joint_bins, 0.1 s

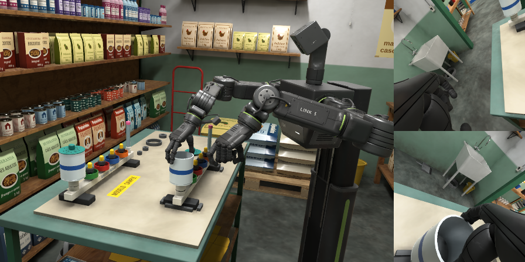R joints 96 -4 -95 62 73 -59 44, 600 155 194, 0 0 -100, 88 48 0, 79, tips 12 -7 104, 21 86 105, 5 84 106, -8 36 47, -18 35 43. L joints 102 77 -87 103 73 -74 39, 531 406 264, 0 -1 -100, -98 -20 1, 28, tips 13 -11 90, 13 -68 92, 5 -37 62, -9 -34 55, -18 -33 50. Torso joints 751. Base. Camera 810 1207 598, -23 -93 -28, -97 22 5

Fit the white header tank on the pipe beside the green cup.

130 128 129 128 129 126 127 255 128 127 128 128 129 128 128 130 128 128 128 128 128 128 128 128 128 128 128 128 128 128 91 128 128 128 128 128 128 128 128 128 128 128 128 128 128 128 128 128 128 128
